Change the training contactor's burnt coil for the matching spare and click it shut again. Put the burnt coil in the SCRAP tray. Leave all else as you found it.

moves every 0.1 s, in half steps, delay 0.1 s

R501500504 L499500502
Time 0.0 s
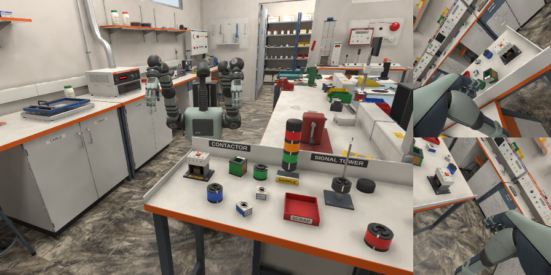C523 R437564524499600500493500400080t513490603i518589604m503590605r489590602e440567605 L532569525499600500508500600081t513510603i518411604m503411605r489410602e532567599

R501496502 L499496502
R499490502e499494496 L501488504e501492498
R499482502e500478500 L501478504e501480498
R500468506e500468500 L501468504e501470496
R501460504e500468492 L501460502e501464496
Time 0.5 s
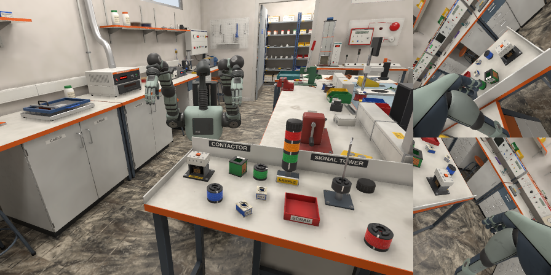C523 R437561524499600501492501400080t513490603i518589604m503590605r489590602e440565605 L532566526499600500508500600081t513510603i518411604m503411605r489410602e532564599

R499452502e496470482 L499454502e501462496
R500450500e495478474 L499450502e499462496
R499452502e495476478 L499450502e501462496
R499456504e497468489 L499456502e501462498
R501458504e499464496 L501458504e501462498
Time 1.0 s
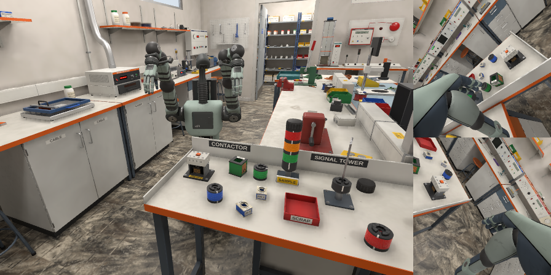C523 R437549524499600500492500400080t513490603i518589604m503590605r489590602e439557601 L532554525499600500508500600081t513510603i518411604m503411605r489410602e532554599

R501462504e501458502 L501460504e501462496
R501462502e501462498 L501460502e501462496
R501460502e501460498 L501462502e501462496
R499460502e501460498 L501460502e499460496
R499458504e499460496 L499456502e499460496
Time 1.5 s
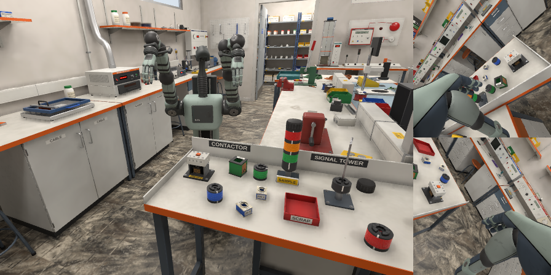C523 R437537524499600501492501400080t513490603i518589604m503590605r489590602e439546601 L532542525499600500508500600081t513510603i518411604m503411605r489410602e532542599

R501456504e498464493 L499456502e501460496
R501460504e500458500 L499460504e501460498
R499460504e500460500 L501460504e501462496
R501458504e501462496 L501458504e499462496
R501460504e501460498 L499458502e499462496
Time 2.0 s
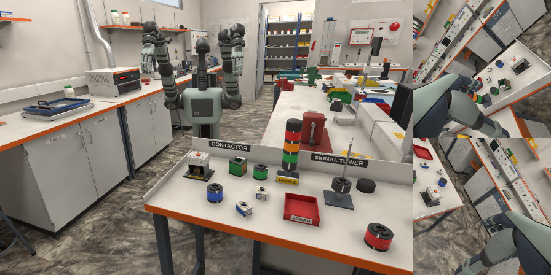C523 R437525524499600501493500400080t513490603i518589604m503590605r489590602e439534601 L532530526499600500508500600081t513510603i518411604m503411605r489410602e532531599

R501460502e499464496 L499458502e501462496
R499458504e498466493 L501458502e501462496
R499460504e499462498 L501460504e501462496
R501462504e502458501 L501462504e499462496
R501460504e502458501 L499460504e499460496
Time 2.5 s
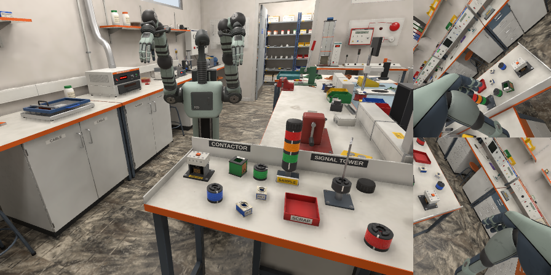C523 R437514524499600501492501400080t513490603i518589604m503590605r489590602e439523601 L532519525499600500508500600081t513510603i518411604m503411605r489410602e532520599

R501462504e502450509 L499462502e499460496
R499472504e503446519 L501472502e501464496
R499482504e503466511 L501482504e501478496
R501492504
hold
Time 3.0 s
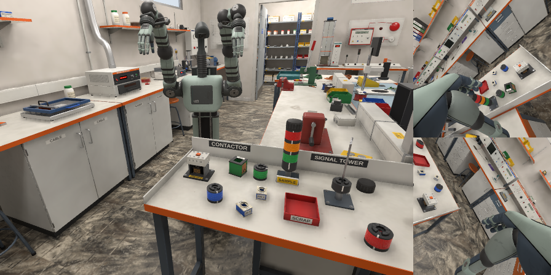C523 R437507524499600501493500400080t513490603i518589604m503590605r489590602e440510605 L532512526499600500508500600081t513510603i518411604m503411605r489410602e532509599

hold
hold
hold
hold
B501498501
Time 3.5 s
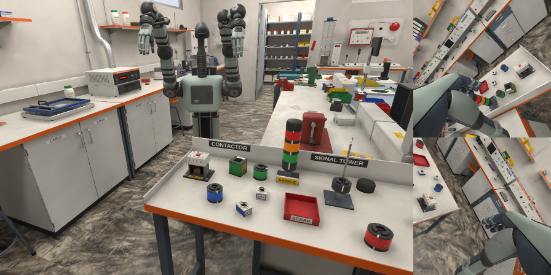C523 R437507524499600501492501400080t513490603i518589604m503590605r489590602e440510605 L532512525499600500508500600081t513510603i518411604m503411605r489410602e532509599

B502495503
B505491506
B507487509
B509483512
B510479515
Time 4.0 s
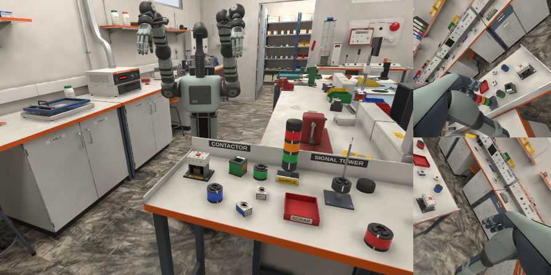C523 R436507521499600501495501400080t513490603i518589604m503590605r489590602e437510602 L530512524499600500506500600081t513510603i518411604m503411605r489410602e530510598

B512475517
B514472519
L497498503 B516469521
B518466524
B520462527
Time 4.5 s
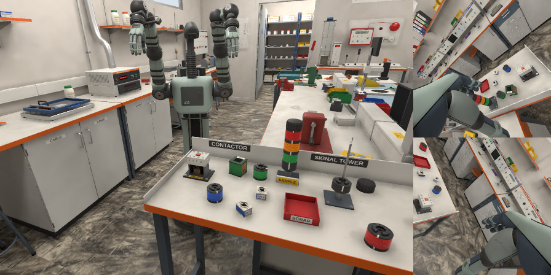C523 R430507511499600500502500400080t513490603i518589604m503590605r489590602e427510592 L524512521499600500499500600081t513510603i518411604m503411605r489410602e519510594

B522459529
B524456531
B525453532
B526450534
B527448536
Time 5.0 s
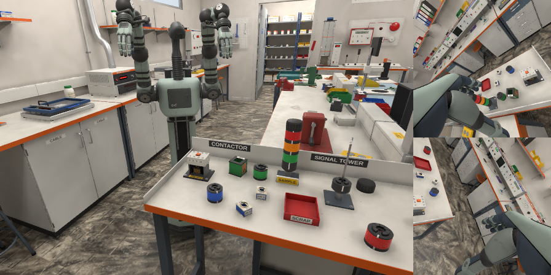C523 R423507493499600500513501401080t513490603i518589604m503590605r489590602e411510574 L516512514499600500487500599081t513510603i518411604m503411605r489410602e503510586

B529446538
B531444540
B532442541
B532440542
B533439543
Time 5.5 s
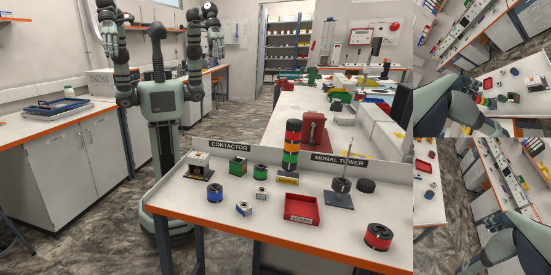C523 R418507469499600500528501404080t513490603i518589604m503590605r489590602e394510548 L506512504499600500472500596081t513510603i518411604m503411605r489410602e483510574

B534438544
B535436544
B535435545
B536435546
B536435546
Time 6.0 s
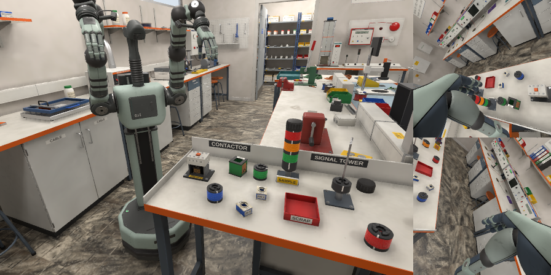C523 R416507445499600500542500409080t513490603i518589604m503590605r489590602e379510516 L498512492499600499458500591081t513510603i518411604m503411605r489410602e462510556

B536434546
B536434546
B536435546
B535435546
B535436545
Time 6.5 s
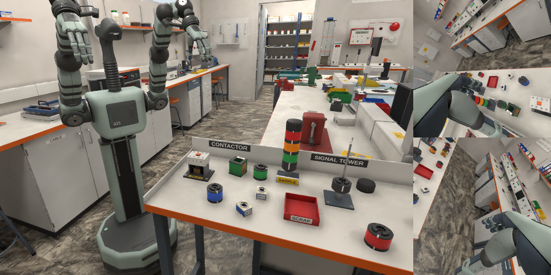C523 R418507416499600500558500418080t513490603i518589604m503590605r489590602e369510479 L490512477500600499443500582081t513510603i518411604m503411605r489410602e444510534

B535437544
B534438544
B533440543
B532441541
B531443540
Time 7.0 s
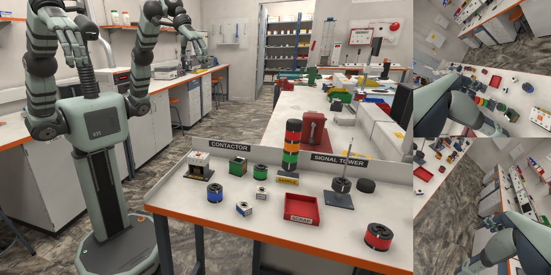C523 R426507386499600500572501430080t513490603i518589604m503590605r489590602e367510444 L486512460500600499429500570081t513510603i518411604m503411605r489410602e431510510

B530444539
B528447537
B527449535
B526452534
B524454532
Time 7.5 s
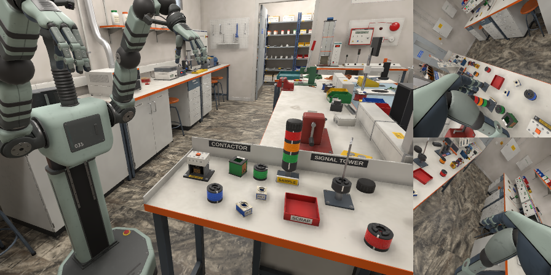C523 R436507365499600500581501441080t513490603i518589604m503590605r489590602e369510413 L484512446500600499419500559081t513510603i518411604m503411605r489410602e423509488

B522458530
B521460528
B519464525
B517467523
B515470521
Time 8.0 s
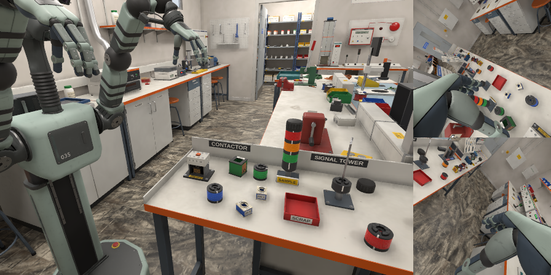C523 R444507351499600500586501450080t513490603i518589604m503590605r489590602e374510390 L485512437500600499414500551081t513510603i518411604m503411605r489410602e419509470

B514473518
B512477515
B510481513
B507485511
B505489508
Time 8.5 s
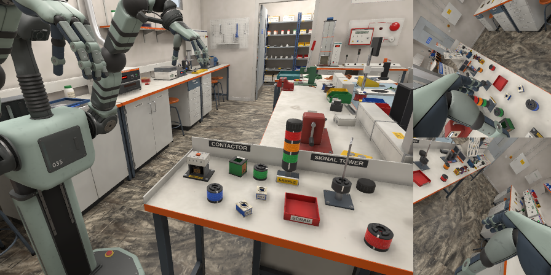C523 R451507342499600500590501456080t513490603i518589604m503590605r489590602e378510376 L486512430500600499410500545081t513510603i518411604m503411605r489410602e418509459

B504493505
B502496503
B501498503
B501496507
B501491514
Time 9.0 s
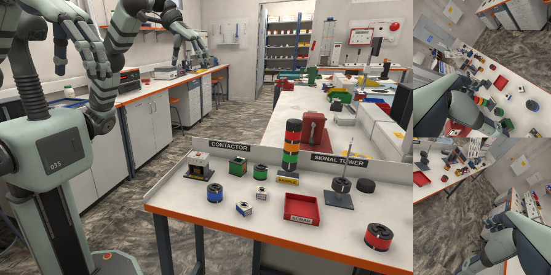C523 R453507341499600500590501457080t513490603i518589604m503590605r489590602e379510373 L486512430500600499410500543081t513510603i518411604m503411605r489410602e417509457

B502486521
B503482528
B504478534
B505473541
B506470546
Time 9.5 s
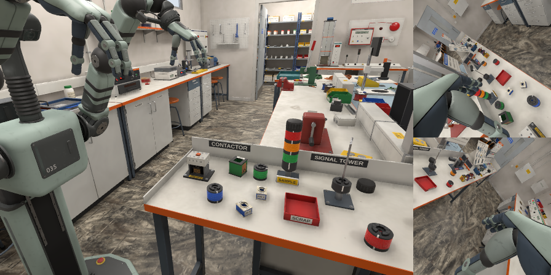C523 R460507343499600499594501467080t513490603i518589604m503590605r489590602e383510368 L484512435500600499406500534081t513510603i518411604m503411605r489410602e414509455

B506467552
B507464557
B508461562
B509458566
B510455571
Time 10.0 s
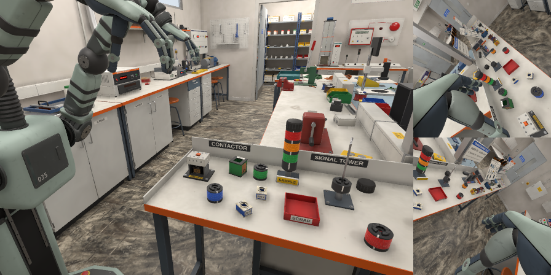C523 R473507350499600499599500485080t513490603i518589604m503590605r489590602e393510358 L479512444500600499401500515081t513510603i518411604m503411605r489410602e406510450

B511453574
B511451577
B511450579
B511449581
B512447583
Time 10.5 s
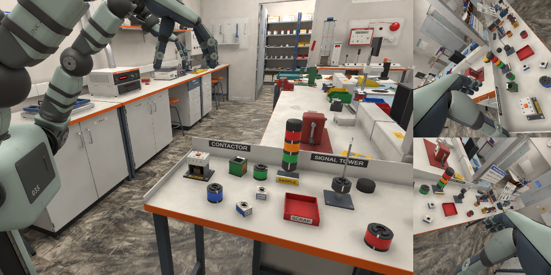C523 R491507364500600499599501517080t513490603i518589604m503590605r489590602e411510349 L467512456500600499401500484081t513510603i518411604m503411605r489410602e397510440

B512446584
B512447583
B512448583
B512448583
B512449581
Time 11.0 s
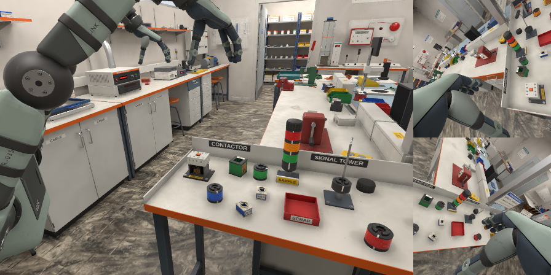C523 R504507384500600499588501547080t513490603i518589604m503590605r489590602e433510344 L452512464500600499412500453081t513510603i518411604m503411605r489410602e391510427

B512450580
B511451577
B510453574
B509456570
B509458566
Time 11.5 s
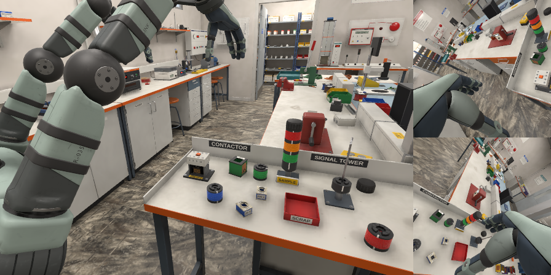C523 R510507404500600499572501569080t513490603i518589604m503590605r489590602e453510347 L439512467501600500427500431081t513510603i518411604m503411605r489410602e389510413

B508461562
B507464557
B507467552
B506470546
B505474540
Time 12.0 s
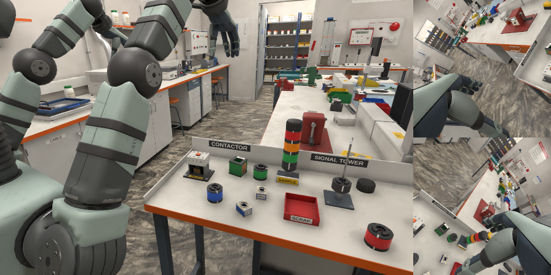C523 R510507423500600499553501585080t513490603i518589604m503590605r489590602e468510353 L425512466501600500446500416081t513510603i518411604m503411605r489410602e390510402

B504478534
B503483528
B502487521
B501491514
B501495507
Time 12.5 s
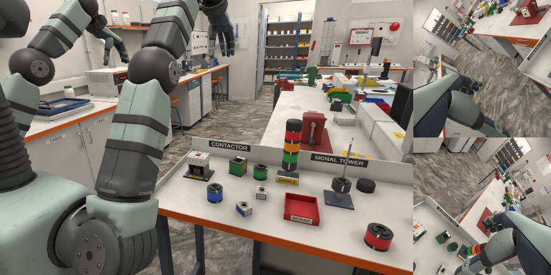C523 R508507430500600499544501590080t513490603i518589604m503590605r489590602e475510357 L420512465501600500455500411081t513510603i518411604m503411605r489410602e392509397

hold
hold
hold
hold
hold
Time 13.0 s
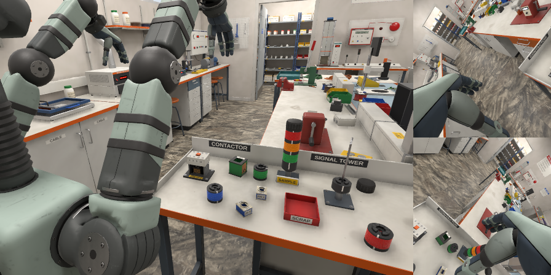C523 R508507431501600499543501590080t513490603i518589604m503590605r489590602e476510358 L419512465501600500456500410081t513510603i518411604m503411605r489410602e392509397

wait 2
Ri501500500r500493501
Rm501500500r500468497
Ri502500500m502500500r501447475
Rr502455458
Rr501477462
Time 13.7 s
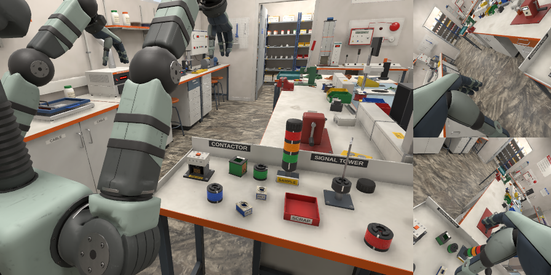C523 R508507431501600499543501590080t513490603i519589604m504590605r490556598e476510358 L419512465501600500456500410081t513510603i518411604m503411605r489410602e392509397

Rr501495479
hold
Rr501500495
R496510501t500503501i500497501m500497500r500501496
R492528506t500512503i500492502m500494501r500500497
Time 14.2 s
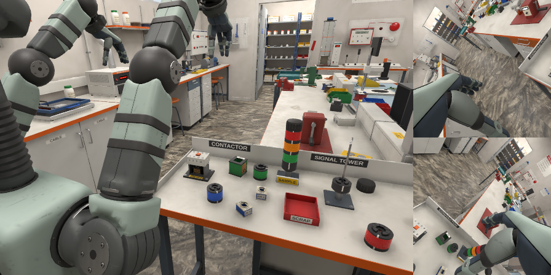C523 R508507431500600499543500590080t513489603i520589604m505590605r492533557e476510358 L419512465501600500456500410081t513510603i518411604m503411605r489410602e392509397

R486550513500498500500t500501500i500498501m500499500r500500499
R482570522t500505501i500498501m500497500
R479584525500498500500t500496499i500502499m500500499
R478592529
R478594529502498501500m500501500
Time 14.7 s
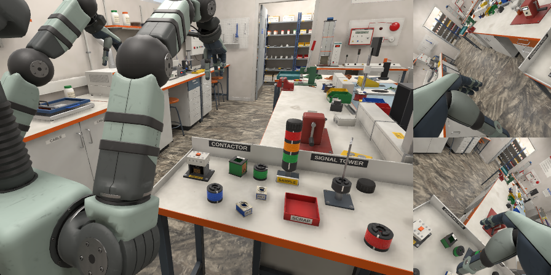C523 R505522436500600499542501591077t513495605i520585606m505585605r492534555e474506351 L419512464501600500456500410081t513510603i518411604m503411605r489410602e392509397

R478594529502496501500
R478592527
R478592527500498500500
R478592529500498500500
R477592531500498500500
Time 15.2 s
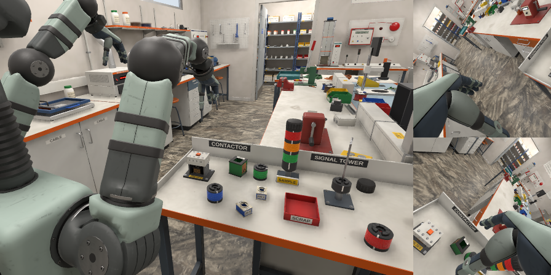C523 R499548445500600499540500592079t513492604i520582606m505586605r492534555e478506350 L419512465501600500456500410081t513510603i518411604m503411605r489410602e392509397

R480594530502498501500
R478592529502496501500
R478592527
R480592528
R480592530500498500500
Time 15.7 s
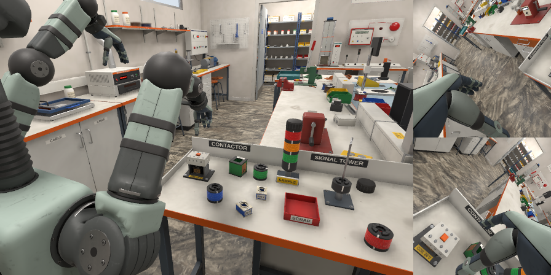C523 R493577454500600500538500593079t513492604i520582606m505586605r492534555e481512359 L419512465501600500456500410081t513510603i518411604m503411605r489410602e392509397

R481590526
R485576519
R492558508502498501500
R498534501
R501514498
